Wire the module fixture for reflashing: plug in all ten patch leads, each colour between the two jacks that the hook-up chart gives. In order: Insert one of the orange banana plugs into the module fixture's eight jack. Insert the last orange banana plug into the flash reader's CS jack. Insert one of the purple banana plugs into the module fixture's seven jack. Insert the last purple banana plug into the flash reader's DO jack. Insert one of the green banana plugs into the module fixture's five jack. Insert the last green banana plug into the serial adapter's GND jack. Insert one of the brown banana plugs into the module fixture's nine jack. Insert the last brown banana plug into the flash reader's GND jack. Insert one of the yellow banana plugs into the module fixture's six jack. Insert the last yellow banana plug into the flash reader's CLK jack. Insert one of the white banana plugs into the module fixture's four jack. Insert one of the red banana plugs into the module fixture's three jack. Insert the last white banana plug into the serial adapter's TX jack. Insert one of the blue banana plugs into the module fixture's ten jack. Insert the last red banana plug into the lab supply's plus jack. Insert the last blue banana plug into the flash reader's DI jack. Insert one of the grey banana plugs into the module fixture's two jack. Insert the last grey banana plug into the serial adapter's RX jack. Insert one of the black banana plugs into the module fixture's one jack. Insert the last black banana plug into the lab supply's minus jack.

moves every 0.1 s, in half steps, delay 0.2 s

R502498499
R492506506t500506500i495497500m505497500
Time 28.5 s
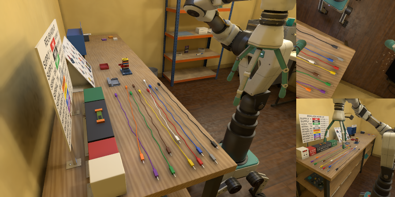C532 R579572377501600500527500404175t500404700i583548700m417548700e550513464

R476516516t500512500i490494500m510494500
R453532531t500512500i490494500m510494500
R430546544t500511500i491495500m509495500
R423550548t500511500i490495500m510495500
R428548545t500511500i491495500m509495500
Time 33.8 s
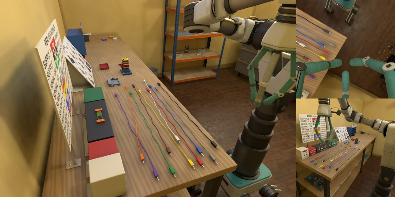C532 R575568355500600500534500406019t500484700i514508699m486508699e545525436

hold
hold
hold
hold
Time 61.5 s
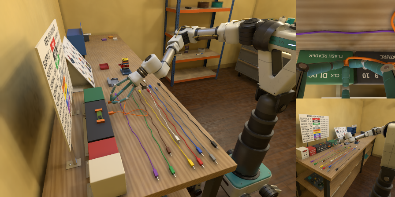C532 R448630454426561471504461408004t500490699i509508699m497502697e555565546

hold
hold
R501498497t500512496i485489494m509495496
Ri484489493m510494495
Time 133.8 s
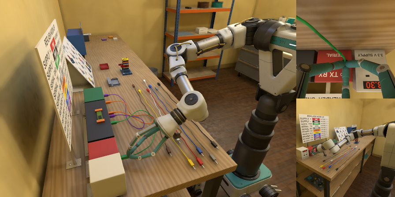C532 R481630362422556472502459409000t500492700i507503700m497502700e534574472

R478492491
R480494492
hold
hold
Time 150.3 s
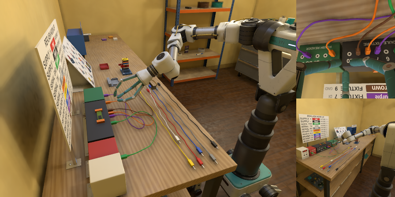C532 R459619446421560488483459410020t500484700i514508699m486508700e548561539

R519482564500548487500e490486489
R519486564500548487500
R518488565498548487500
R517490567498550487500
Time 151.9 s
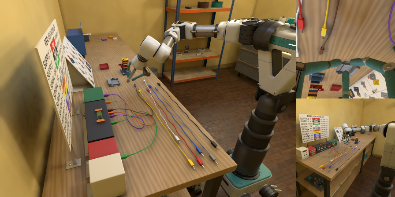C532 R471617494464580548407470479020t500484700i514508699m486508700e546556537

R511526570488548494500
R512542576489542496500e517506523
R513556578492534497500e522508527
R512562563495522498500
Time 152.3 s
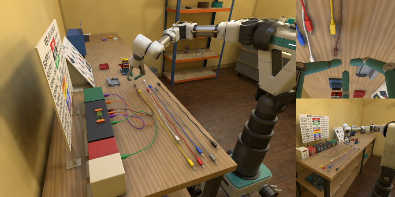C532 R473621506480584550404473507020t500484700i514508699m486508700e548557539

R509556542
R507540519
hold
hold
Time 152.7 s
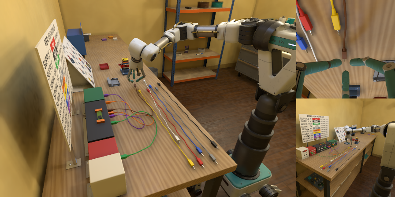C532 R475631517489587549406476522020t500484700i514508699m486508700e551559543

hold
hold
R503506496501498502500
R505516496
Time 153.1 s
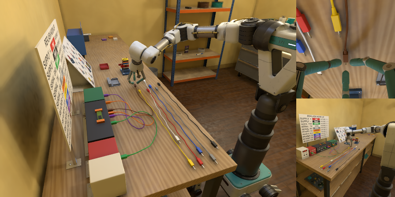C532 R475634518489587549406476523020t500484700i514508699m486508700e551560543

R505524497
R504524498500498500500
R502520499
R502516499
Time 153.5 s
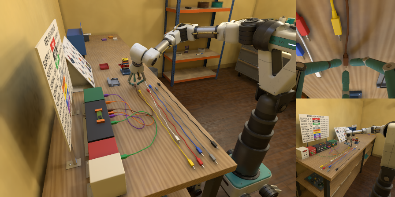C532 R476637518489586549406475522020t500484700i514508699m486508700e552561543

R504510498
R504506498499500503500
hold
hold
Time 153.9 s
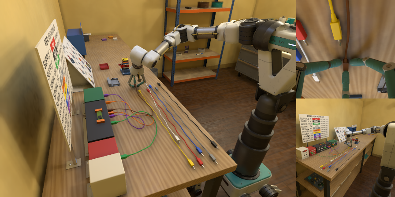C532 R476640518488586549405475521019t500484700i514508699m486508700e552562543

Rt500499500
hold
Rt500504500i496498500m505497500
hold
Rt500504500i496498500m505497500
R502498499t500501500i499499500m502499499
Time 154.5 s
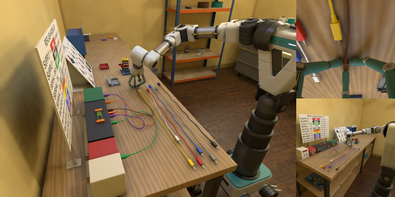C532 R476640518488586549406474521017t500485699i513508699m487508700e552562544

Rt500505498i494496497m508495496
Rt500507498i491495497m510494496
R501486497500498500500i492495497
R503464496500496500500t500506498m507496498
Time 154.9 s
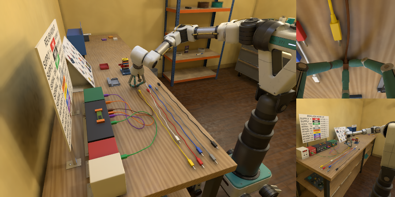C532 R476640518487586549406474521011t500488699i511507699m490506699e552562543

R501444493502486499500i492493497
R501430488504472500500t500508497i491491496m506497498
R503430483505460502500t500506498i492491497m504498499
R500436478506454504500t500508498i491490496m505498499
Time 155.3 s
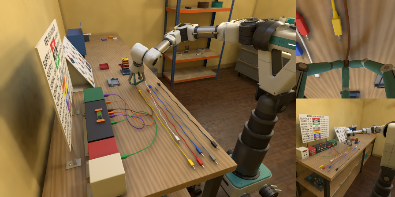C532 R475634517486586549405474517005t500489699i509508699m496502697e552561544

R498444477506452504500
R495450471506450504500e517480523
R492452469506450504500t500508497i491490495m504498498
R489458463506450504500
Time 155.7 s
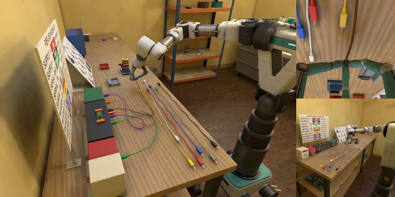C532 R474625514472584546404473492004t500489699i510507699m497502697e555558548

R487462460507450506500
R484470457505450506500
R481476456505450506500
R479482457503450507500i492489496
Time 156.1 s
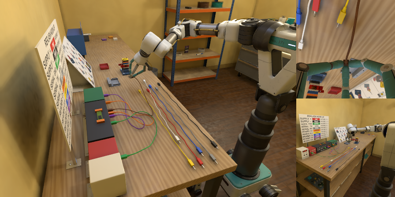C532 R471618508458582539411471465004t500489699i510507699m497502697e557555551

R477488456503450507500
R477492456503450507500
R475498457503450507500
R473502457503450507500
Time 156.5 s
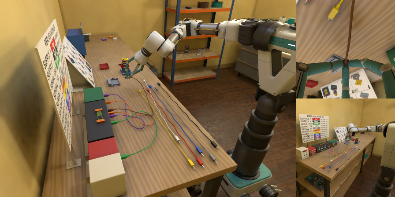C532 R466616500446580527425469441004t500489699i510506699m497502697e560555553

R470508461501450506500i491489495m503499499
R469510462501450506500
R468514464500450509500e515498513
R467518467500450509500
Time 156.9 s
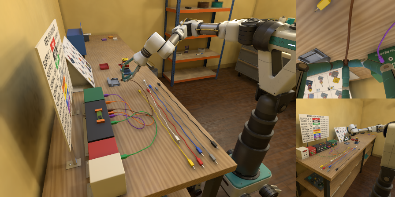C532 R460617492438577513445468423004t500489699i510506699m497502697e562555555

R466522470500450509500
R465524472497450508500t500510497i490487495m504498499
R460530472497450508500t500509497i491488495m502500500
R453538471497452508500
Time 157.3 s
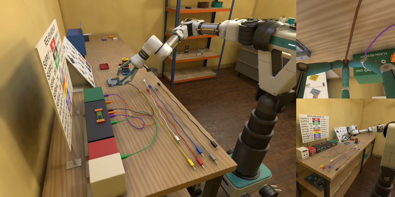C532 R454620486434575495469467411004t500489699i510506699m497502697e564555557

R450544473499462507500t500510496i489488494m503499498
R450544475500476504500t500509497i491489495m501499499
R462534480499488503500
hold
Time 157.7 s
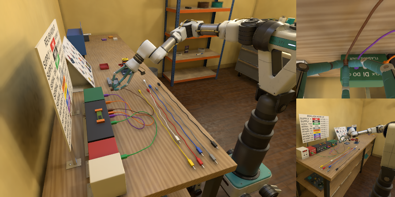C532 R446626481434572478493465407004t500489699i510506699m497502697e563557556

R493506494
hold
hold
hold
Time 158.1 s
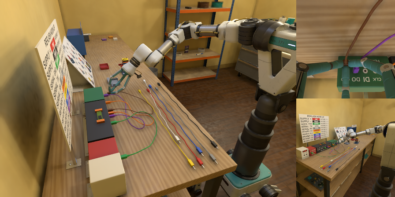C532 R442630479435572475497465406004t500489699i510506699m497502696e560559553

hold
hold
R504496498
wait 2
R502494499498502505500
R499494498498502510500i490489495m500500501
R498496496496502511500
R496498495497502508500
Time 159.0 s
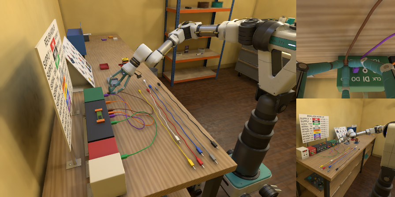C532 R442630479434571475497465407004t500489699i510506699m497502696e560559553

R496498495
R493498494
R493498494501500502500
R491496495
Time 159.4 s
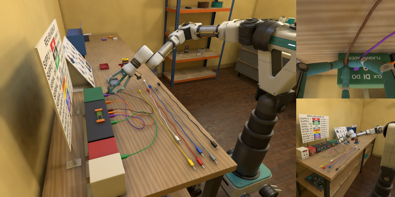C532 R441629478431568475497463407005t500489699i510506699m497502697e561560553

hold
hold
hold
hold
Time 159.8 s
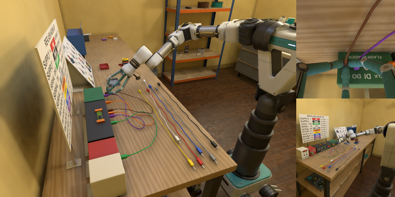C532 R439630478430567475497463407005t500489699i510506699m497502697e560561552

R501498497t501511496i488487494m503498498
Rt501513495i485485492m507495496
R496498495t501514495
R491498495t501514495
R488498494i484484491m507496497
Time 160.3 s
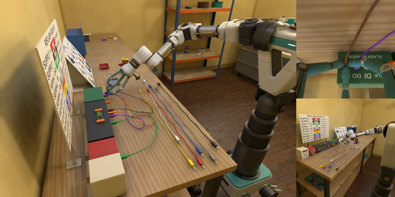C532 R439629478430567475497463407004t500489699i510506699m497501697e560561552

R486498493t501517494i481483490m510494496
Rt501518493i479482489m512493495
Rt501519492i478481488m513492494
Rt501519492i478481488
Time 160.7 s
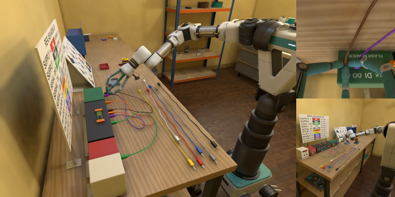C532 R438629477430567475497463407003t500489699i510506699m498501696e559561551

Rt501519492
Rt501519493i479481489m511493495
hold
R501500497500500504500t501510497i489491495m506497498
R506500499497502508500t500500499i499500500m500500501
R514502502495502513500t500499500i501500500m499501500
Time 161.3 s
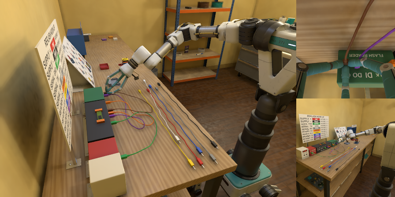C532 R437629477430567475497463407003t500489699i510505699m499500696e558561551

R521502503493502517500t500499500i501500500m498501500
R529502504493500519500
R527502505494500516500
R521500501495500513500
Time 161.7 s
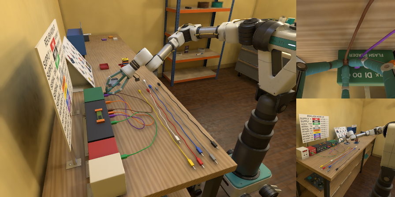C532 R438630477426563475499461408006t500487699i512507699m498501696e561563553

Ri501500500m495503501
R506498499t500499500i501501500m493504502
Rm493504502
Rm495503502
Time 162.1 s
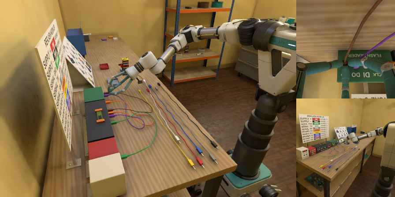C532 R441630478422556473501459409007t500487699i512506699m496502696e564566555

Rt500499501i502501501
Rt500501501i499500501m500500501
Rt500504501i497498501m503498501
Rt500505500i495498500
Rt500506500i495497500m504498500
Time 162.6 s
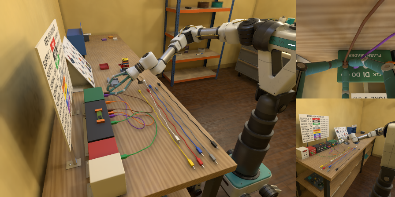C532 R441630478421556473502459409015t500486700i512507700m488507699e565566556

Rt500506500i495497500m505497500
Rt500501500i495497500m505497500
Ri499499499m505497500
Rm505497500
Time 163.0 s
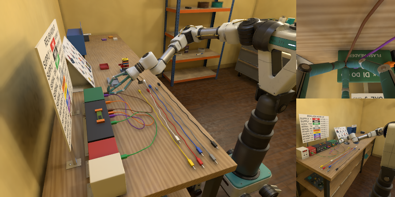C532 R441630478421556473502459409003t500492700i507504700m493504700e565566556

Rt500505498i494497498m504498498
Rt500510497i488493496m509496496
Rt500509497i489494496
R501496497
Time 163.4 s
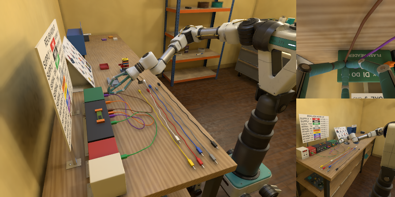C532 R441630478421556473502459409000t500493700i505503700m496502700e565566556

R496496495
R493494494
R488492493m509495495
R485490492t500509497i487493495m511494495
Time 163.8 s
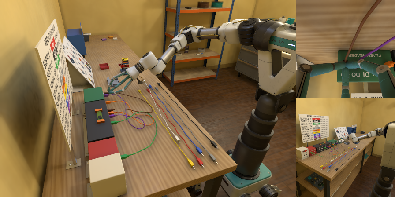C532 R441630478421556473502459409000t500494699i505503700m496502700e565566556

R482490491500500500500t500508497i489494496m509495496e486494489
R482490491
R480490490i488495496
R482494491
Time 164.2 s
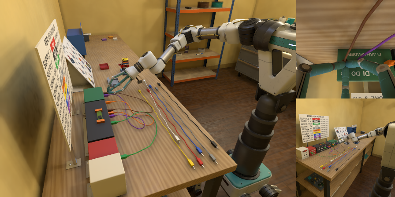C532 R440629478422556473501459409000t500493699i507502700m497501699e564566555

R484492490
hold
hold
hold
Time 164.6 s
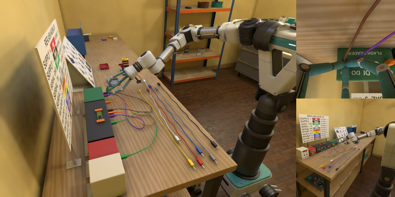C532 R439629477422557473501459409000t500492699i507501700m497501699e562565554

R493494494t500508498i489497496m506497497
R501494497t500501499i496501498m499501499
R505496497t500494500i504506500m492506500
R510492498t500492500i507507500m490507500
R521480492t500492501i508506501m492505501
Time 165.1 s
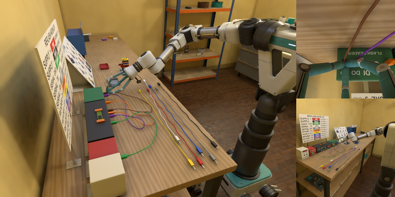C532 R439629477422557473501459409001t500491699i507501699m495502699e562565554

R533462485
R551446463501494497500t500499500i501501500
R569442440504486494500
R580448422506476488500t500501500
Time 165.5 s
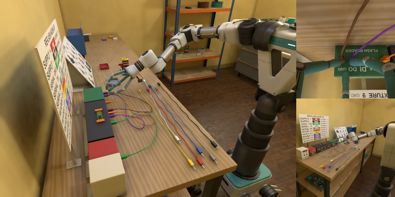C532 R442625476422556473502459409020t500483700i514508700m487508700e564564555

R581458415509468482500
R579466414510460480500
R578472412512456479500
R577476410513456481500
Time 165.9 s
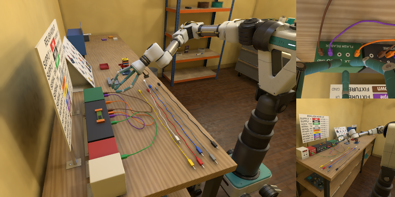C532 R454618464429562466511461408019t500484700i514508700m486508700e565560557

R577480410514456482500e472468478
R578484408515454484500
R577486406514454487500
R578490403514454487500
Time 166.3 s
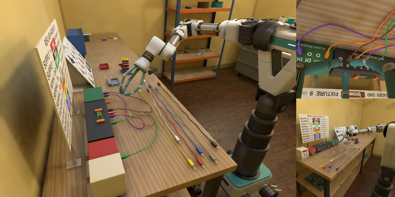C532 R467616449446571455529465411019t500484700i514508700m486508700e562555555

R577492401515452489500
R579492400513452490500
R578494399514452491500
R580496398513452494500e451482439
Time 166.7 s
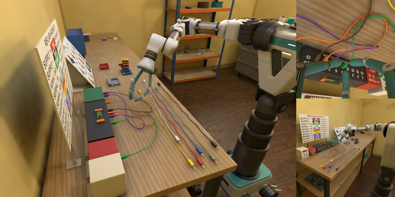C532 R480615433464578449549469418019t500484700i514508700m486508700e555552549

R580498398513452494500
R580502398511452495500
R580504398510452498500
R581506395508452498500
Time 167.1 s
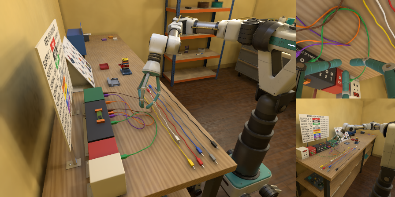C532 R494615416481583447568472432019t500484700i514508700m486508700e547549539

R580508393508450498500e456494417
R580510393506450499500e458496407
R582514392504450500500e461498404
R582518392504452500500
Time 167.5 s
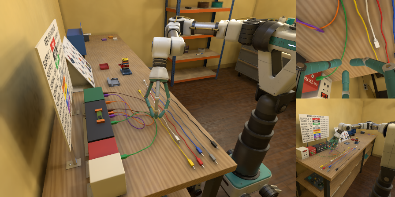C532 R507616400496585448584474452019t500484700i514508700m486508700e539548526

R583522394503452501500
R580526393503456501500
R580532393500460500500e479522395
R580544398500472500500e484526401
